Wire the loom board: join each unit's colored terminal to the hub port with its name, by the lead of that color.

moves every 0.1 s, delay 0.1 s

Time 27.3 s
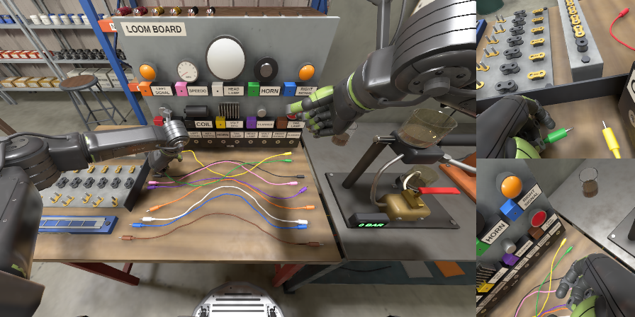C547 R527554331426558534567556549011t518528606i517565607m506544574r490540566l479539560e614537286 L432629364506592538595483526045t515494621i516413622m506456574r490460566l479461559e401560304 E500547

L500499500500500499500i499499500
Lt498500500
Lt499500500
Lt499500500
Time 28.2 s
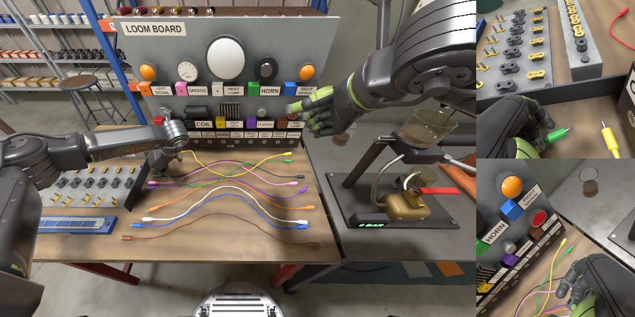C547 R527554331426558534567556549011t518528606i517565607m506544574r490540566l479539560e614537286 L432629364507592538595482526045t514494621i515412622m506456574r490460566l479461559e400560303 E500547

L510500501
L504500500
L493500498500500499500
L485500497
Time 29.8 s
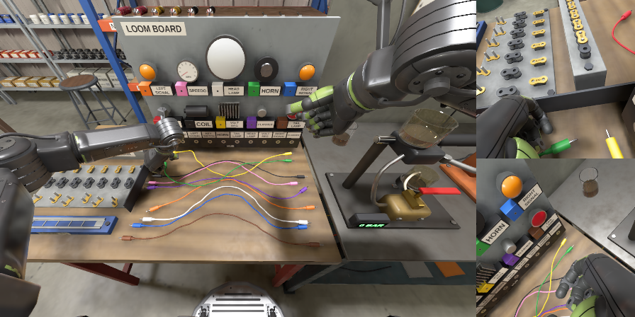C547 R527554331426558534567556549011t518528606i517565607m506544574r490540566l479539560e614537286 L430626363507592538595482526020t517478606i517430608m506456574r490460566l479461559e398559301 E500547

L501501496500501505500t500497500i500501499
L501502496500501505500t500499499i501507498m500500498r500500498l500500499
L501502496500501505500t500501500i500503500m500501500r499500500l501500500
L501502496501501505500t501498500m500500501l500500501
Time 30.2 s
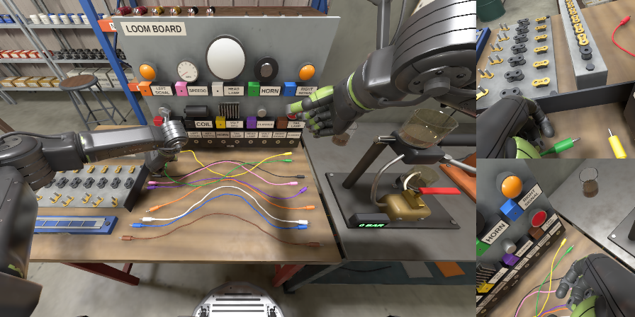C547 R527554331426558534567556549011t518528606i517565607m506544574r490540566l479539560e614537286 L430627362502593537596488525014t517474606i518434607m506456573r490460565l479461559e400559303 E500547

L501502496501501505500t500496499i500504499m500500501r500499500l500500499
L501502496500501505500t500498500i500500501r501500500l500500501
L502502496500501505500t500497499i500503499m500500499r500500499l500500499
L502502496500501505500t500501501i499498501m500499500r500500501l500500501
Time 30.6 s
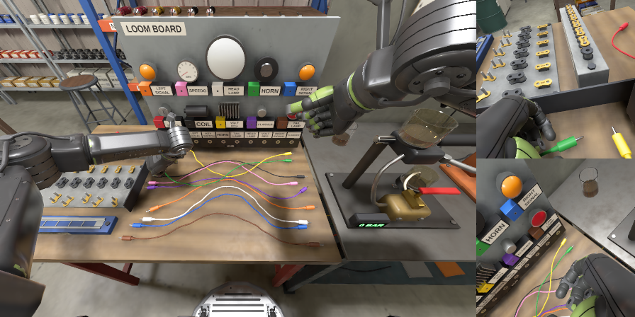C547 R527554331426558534567556549011t518528606i517565607m506544574r490540566l479539560e614537286 L430628361495592538597496523010t517471606i518436607m506457574r490460566l479461559e402560304 E500547

Li500498500m500500501
L500500498500500501500m500500501
hold
hold
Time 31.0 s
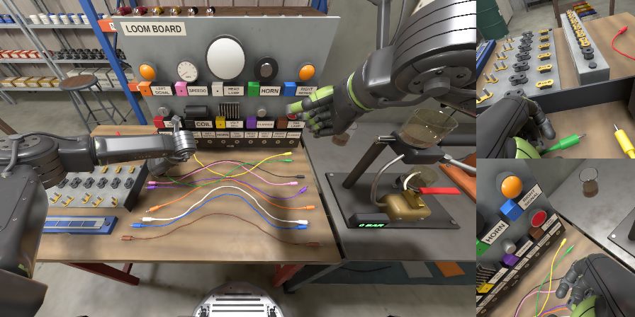C547 R527554331426558534567556549011t518528606i517565607m506544574r490540566l479539560e614537286 L430629360492592538597499522011t517472607i518434607m506456575r490459566l478461560e403560305 E500547

hold
L498499500
L496500501
L494501502
L495501502500500501500
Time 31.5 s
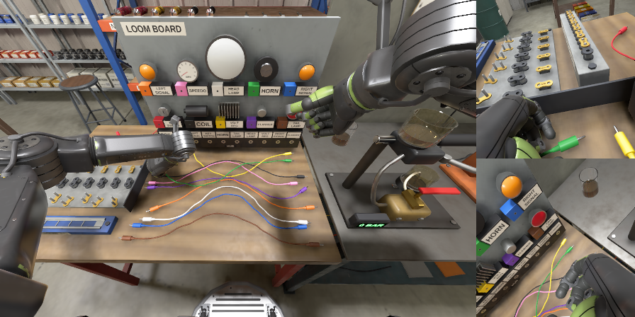C547 R527554331426558534567556549011t518528606i517565607m506544574r490540566l479539560e614537286 L429630361492592538597499522011t517472607i518434607m506456575r490459566l478461560e403560304 E500547

L495500502
L495500502
L495500502
L495500502
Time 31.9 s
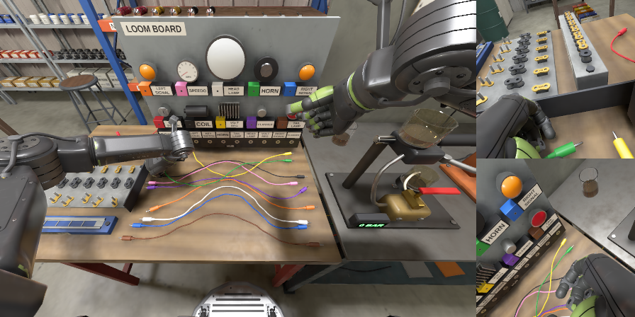C547 R527554331426558534567556549011t518528606i517565607m506544574r490540566l479539560e614537286 L427630362491592538597500522011t517472607i518434607m506456575r490459566l478461560e403560304 E500547

L496501501
L498503500
L499499499
hold
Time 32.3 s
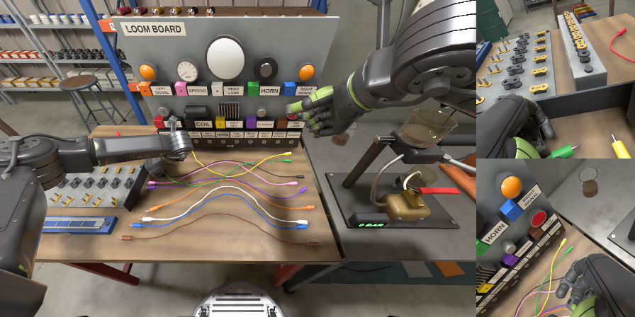C547 R527554331426558534567556549011t518528606i517565607m506544574r490540566l479539560e614537286 L426631363491592538597500522011t517472607i518435607m506456575r490459566l478461560e402561304 E500547

hold
L499498499
Li499500501
hold
L499497499
L499493499
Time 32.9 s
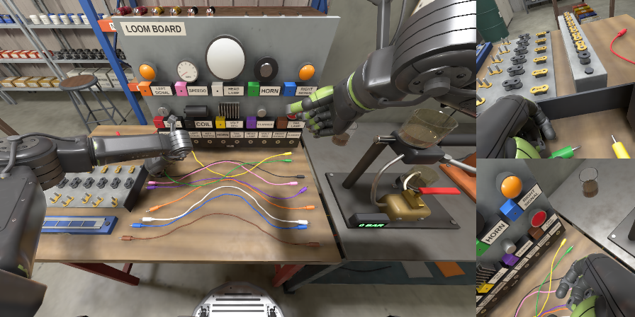C547 R527554331426558534567556549011t518528606i517565607m506544574r490540566l479539560e614537286 L426630363491592538597500522011t517472607i517435608m506456575r490459566l478461560e402560304 E500547

L500490497i500499500
L501492494500501500500
L503496492
L503502493
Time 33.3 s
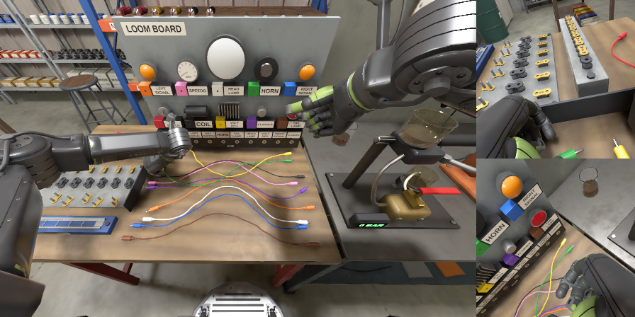C547 R527554331426558534567556549011t518528606i517565607m506544574r490540566l479539560e614537286 L426627361491592538598500522011t517472607i517434608m506456575r490459566l478461560e401559303 E500547

L503505495
hold
hold
hold
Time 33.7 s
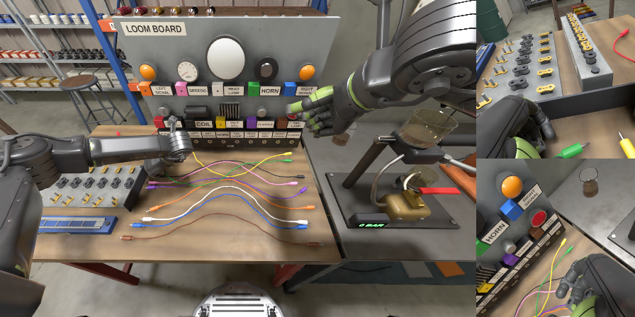C547 R527554331426558534567556549011t518528606i517565607m506544574r490540566l479539560e614537286 L427629360491592538598500522011t517472607i517434608m506456575r490459566l478461560e401560303 E500547

L503496500500500496500t499509501i499491499
L505492501500500492500t498515507i498481510
L506490501500500491500t497518513i498480514
L507490501500501491500t498513512
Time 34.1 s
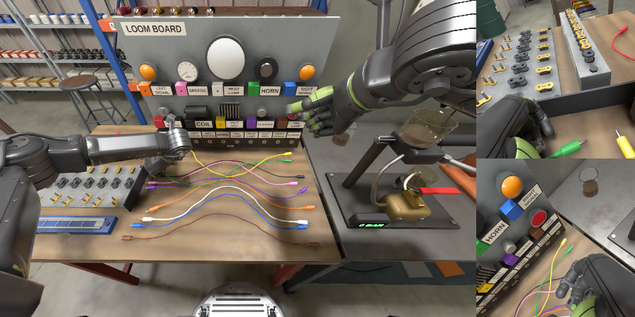C547 R527554331426558534567556549011t518528606i517565607m506544574r490540566l479539560e614537286 L430627361500593538597492522035t515486614i515416618m506456575r490459566l478461560e399558302 E500547

L507491501500501492500t499507506
L506491502500500492500t498503502
Lt500501500
L501497500500500498500t501501500
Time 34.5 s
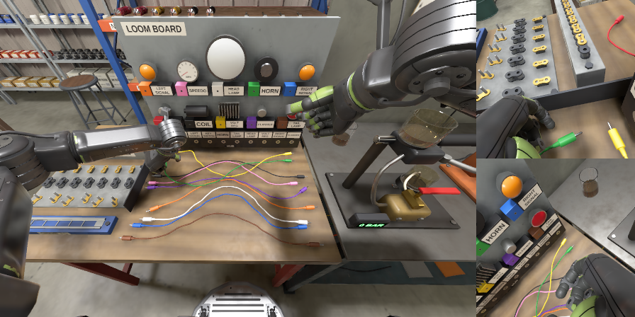C547 R527554331426558534567556549011t518528606i517565607m506544574r490540566l479539560e614537286 L432624361509592538596482521044t513493621i515412622m506456575r490459566l478461560e397557301 E500547

hold
Lt501501500
hold
L500500501
L500501503
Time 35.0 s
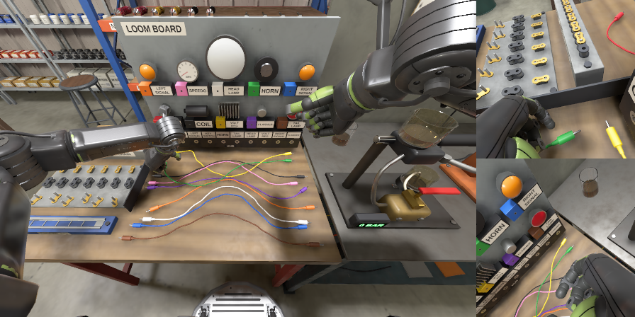C547 R527554331426558534567556549011t518528606i517565607m506544574r490540566l479539560e614537286 L433624362510592537596481521045t515494621i515412622m506456575r490459566l478461560e397557301 E500547

L501502504
L501501504
L500501503
L499503501t499500500
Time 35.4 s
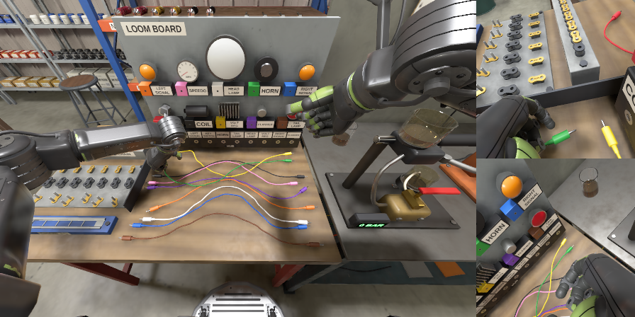C547 R527554331426558534567556549011t518528606i517565607m506544574r490540566l479539560e614537286 L433625364510592537596481521045t515494621i515412622m506456575r490459566l478461560e399558302 E500547

L500504499
L500504499
L500503499
L500504499
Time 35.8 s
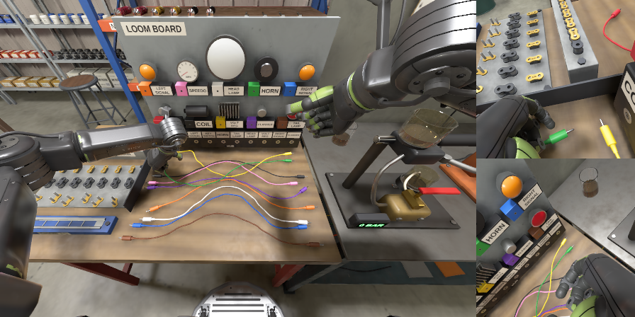C547 R527554331426558534567556549011t518528606i517565607m506544574r490540566l479539560e614537286 L433627364510592537596481521045t514494621i515412622m506456575r490459566l478461560e399559302 E500547

L500504499
L500504499
L500504499
L500504499
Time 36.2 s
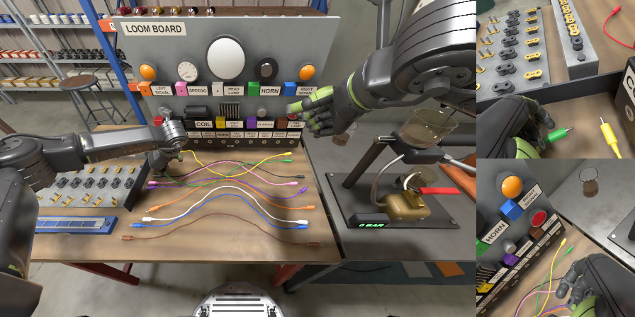C547 R527554331426558534567556549011t518528606i517565607m506544574r490540566l479539560e614537286 L433629364510592538596481521045t514494621i515412622m506456575r490459566l478461560e399560302 E500547

L500506499
L500499500500500500500
hold
hold
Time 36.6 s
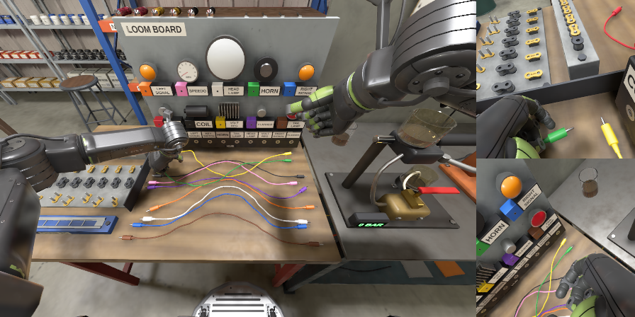C547 R527554332426558534567556549011t518528606i517565607m506544574r490540566l479539560e614537286 L433629364509592538596482521045t514494621i515412622m506456575r490459566l478461560e400560303 E500547

hold
Lt501500500
hold
hold
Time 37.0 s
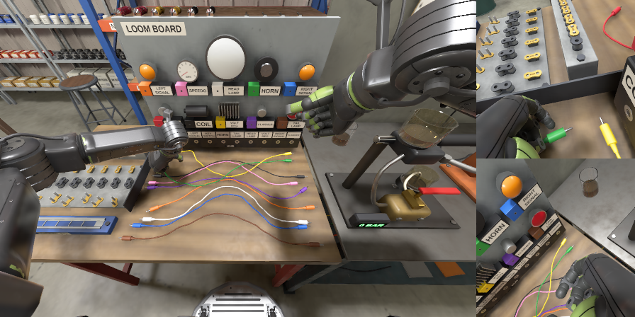C547 R527554331426558534567556549011t518528606i517565607m506544574r490540566l479539560e614537286 L433629364509592538596482521045t515494621i515412622m506456575r490459566l478461560e400560302 E500547

L500499498499500499500
L501499498
L507499500t499500500
L511500501i499500500
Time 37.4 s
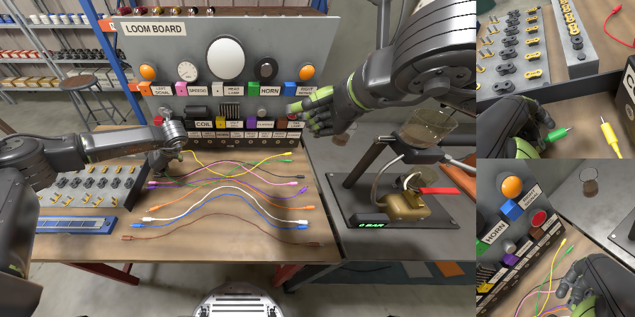C547 R527554331426558534567556549011t518528606i517565607m506544574r490540566l479539560e614537286 L434629364510592537596481521045t515494621i515412622m506456575r490459566l478461560e400560303 E500547

L503500500i499500500
L491500498
L484500497
L483500497
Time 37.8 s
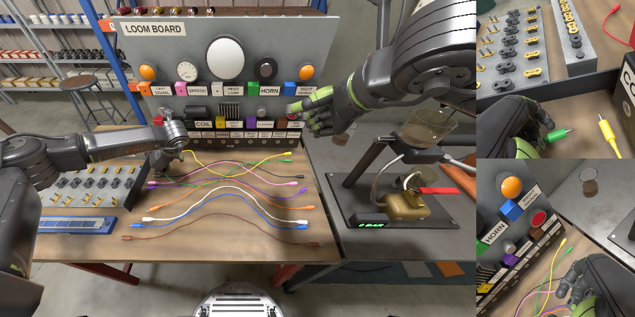C547 R527554331426558534567556549011t518528606i517565607m506544574r490540566l479539560e614537286 L432629364510592537596481521044t514494621i515414622m506456575r490459566l478461560e399560302 E500547

L489500498i500498500
Li500497500
hold
Li500496500
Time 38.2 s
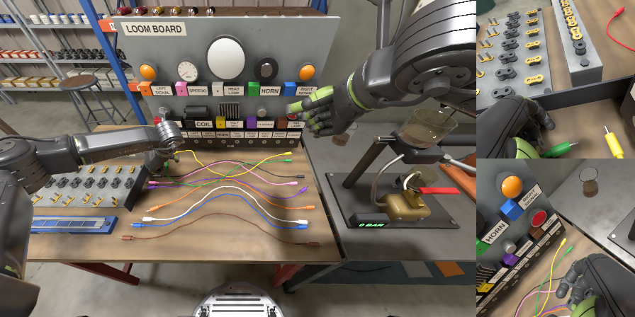C547 R527554331426558534567556549011t518528606i517565607m506544574r490540566l479539560e614537286 L429629364510592537596481521044t514494621i515414622m506456575r490459566l478461560e397560301 E500547

L500499499t501498498i500501494
L501497499t501491491i501510486
L502494499t502488486i502512487
L502492500t501490488i501510492
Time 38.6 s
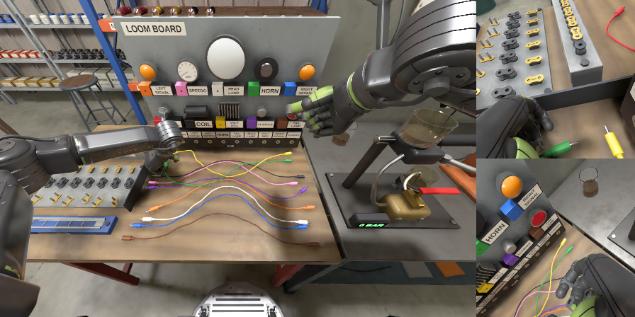C547 R527554331426558534567556549011t518528606i517565607m506544574r490540566l479539560e614537286 L430628363510592537596481521030t516485612i516423610m506456575r490459566l478461560e397559301 E500547

L502492499t501492494i501509498
L502496498500500502500t501490499i500505500
L502500497501501504500i501505500
L501502496501501505500t500499500i500502500r500500499
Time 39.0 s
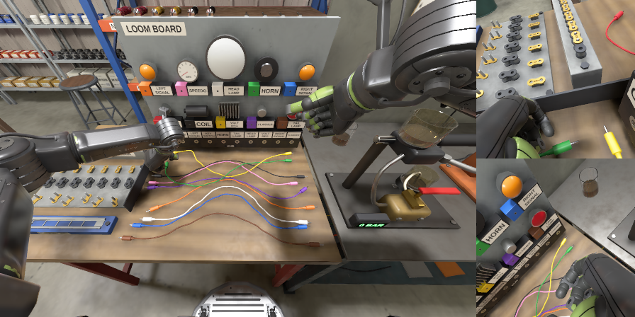C547 R527554331426558534567556549011t518528606i517565607m506544574r490540566l479539560e614537286 L431627363507593537597485520014t517473607i517432608m506456575r490459566l478461560e398559301 E500547

L501502496500501505500t500500498i501507497m500500498r500500498l501500498
L501502496500501505500t500500499i500502500m500500499r500501500l501500500
L501502496501501506500t501497500m500500501
L501502495501501505500t501495499i501505499m500500499r500500499l500500499
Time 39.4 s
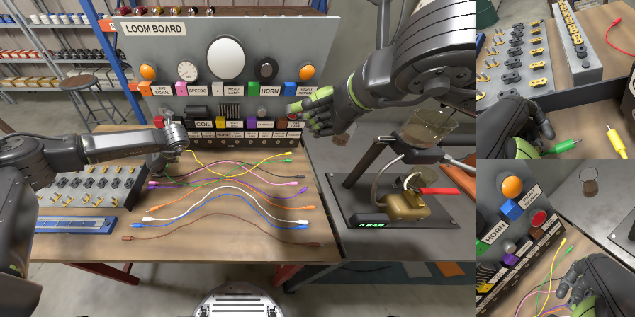C547 R527554331426558534567556549011t518528606i517565607m506544574r490540566l479539560e614537286 L431628362501593538598492519012t517473606i517435607m506457574r490460566l479461560e400559303 E500547

L501502496500501505500t500499500i500500501m500500501r500499500l499500500
L501502496500501505500i500499501l500500501
L501502496501500505500r500500501l500500501
L501500497501500503500
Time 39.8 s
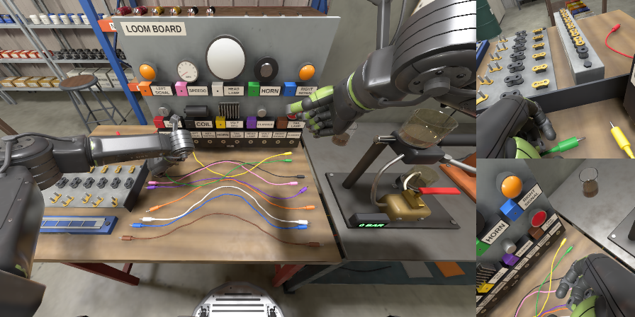C547 R527554331426558534567556549011t518528606i517565607m506544574r490540566l479539560e614537286 L431629360494592538598498518011t517472606i518435608m506457575r490459566l479461560e402560304 E500547

L500499498
hold
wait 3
L498500500500501500500
L496501502
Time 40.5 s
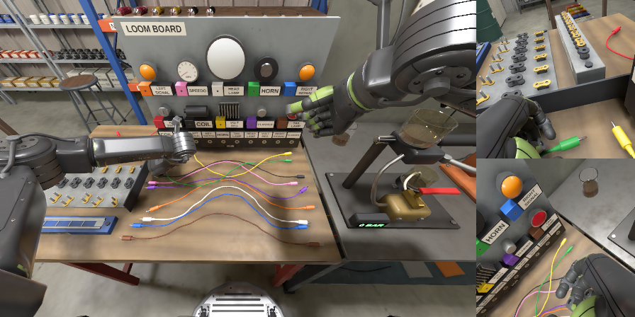C547 R527554331426558534567556549011t518528606i517565607m506544574r490540566l479539560e614537286 L431629360494592539598499518011t517472606i518435608m506457575r490460566l478461560e402560304 E500547

L495501502500502500500
L496501502
L496500502500502500500
L496500502
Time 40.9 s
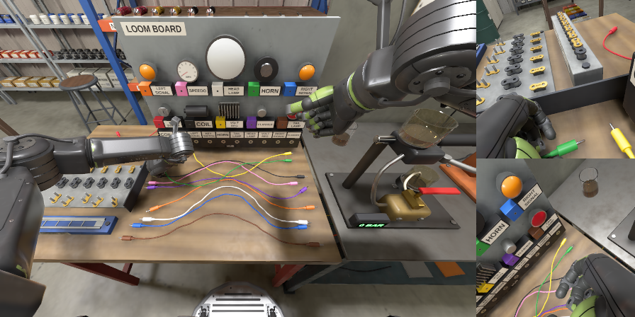C547 R527554331426558534567556549011t518528606i517565607m506544574r490540566l479539560e614537286 L429630362495592538599499515011t517472606i518435608m506457575r490460566l478461560e401560303 E500547

L496500502500501500500
L496501502500502500500
L497503501
L499504500
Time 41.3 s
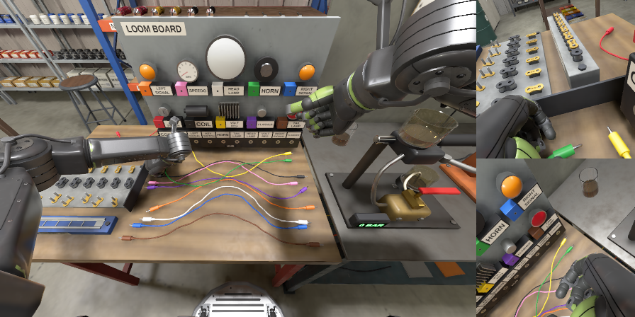C547 R527554331426558534567556549011t518528606i517565607m506544574r490540566l479539560e614537286 L427631363495592538599500513011t517472606i518435608m506457575r490460566l478461560e401560303 E500547

L500504499
L500504499
L500504499
L501504499
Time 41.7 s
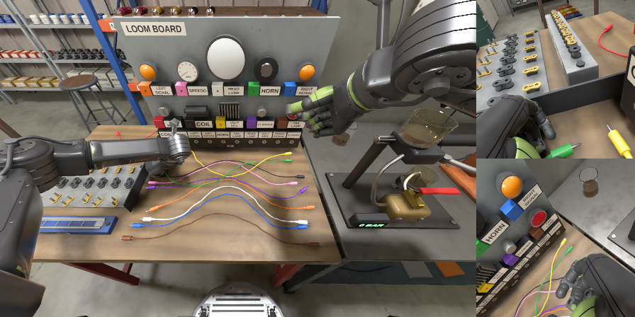C547 R527554331426558534567556549011t518528606i517565607m506544574r490540566l479539560e614537286 L427633363495592538599500513011t517472606i518435608m506457575r490460566l478461560e401561303 E500547

L500499499
hold
hold
L500499499
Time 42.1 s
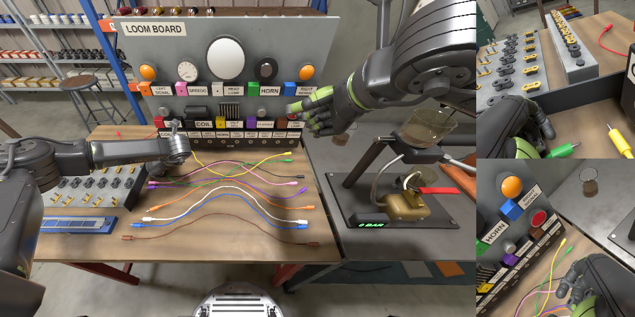C547 R527554331426558534567556549011t518528606i517565607m506544574r490540566l479539560e614537286 L427633363495592538599500513011t517472606i518435608m506457575r490460566l478461560e401561303 E500547

hold
hold
hold
Lt500496501i500505500
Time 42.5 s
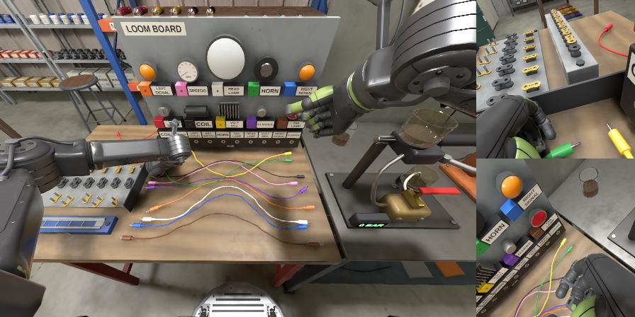C547 R527554331426558534567556549011t518528606i517565607m506544574r490540566l479539560e614537286 L427633363495592538599500513011t517472606i518435608m506457575r490460566l478461560e401561303 E500547

hold
Lt500496500i500505500
Li501506500
Lt501498500i501506500
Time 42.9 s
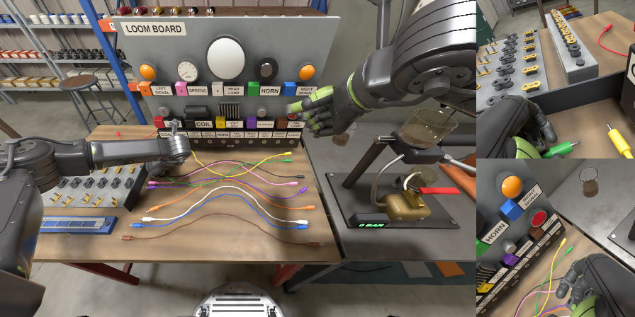C547 R527554331426558534567556549011t518528606i517565607m506544574r490540566l479539560e614537286 L427633363495592538599500513003t517467606i518442608m506457575r490460566l478461560e401561303 E500547

Lt501498500i501506500
Lt500498500
Lt500499498i500502498m500500499r500500499l500500499
L500500499t500496497i501504496m500500497r500500497l501500497
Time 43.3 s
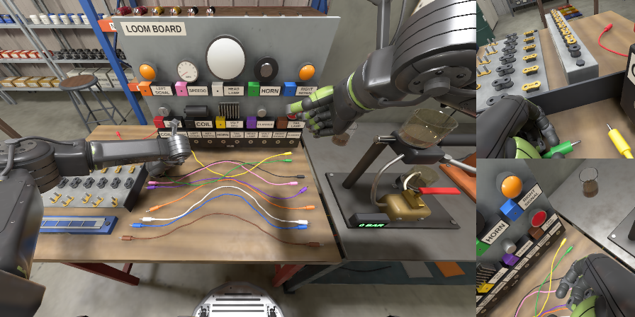C547 R527554331426558534567556549011t518528606i517565607m506544574r490540566l479539560e614537286 L427633363495592538599500513002t518467607i519444609m506457574r490460566l478461560e401561303 E500547

Lt501495497i501505496
Lt500497498i501504497m500500497r500500497l501499497
L500500499m500500497r500500497l501500497
Lm500500497r500500497l500500498
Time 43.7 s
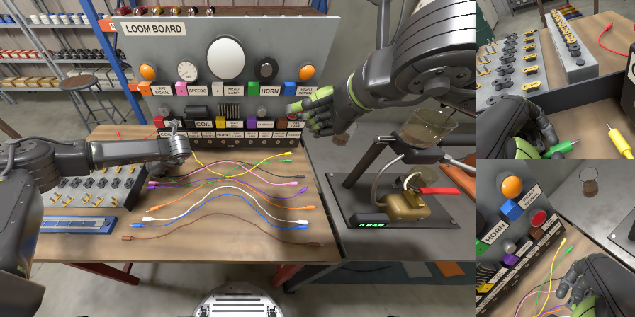C547 R527554331426558534567556549011t518528606i517565607m506544574r490540566l479539560e614537286 L427633363495592538599500513001t518466606i519444608m507456570r490460562l479461555e401561303 E500547

L500500499m500500497r500500497l500500498
hold
L500500499m500500497r500499497l500499498
hold
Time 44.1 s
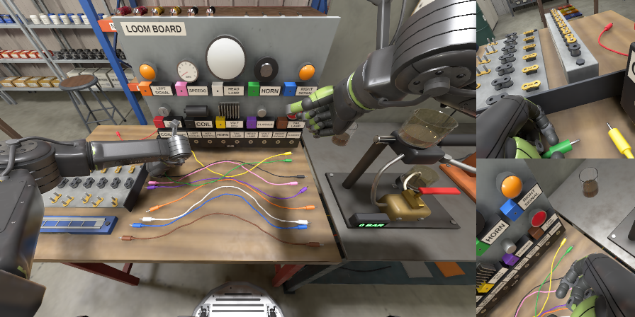C547 R527554331426558534567556549011t518528606i517565607m506544574r490540566l479539560e614537286 L427633363495592538599500513001t518466606i519444608m507456566r490459558l479460553e401562303 E500547

L500500499m500500497l500499498
Lm500499498r499499499
hold
L500500499t500497498i501505498m500499499r500499499l500499499
Lt500496497i501506497r500499499
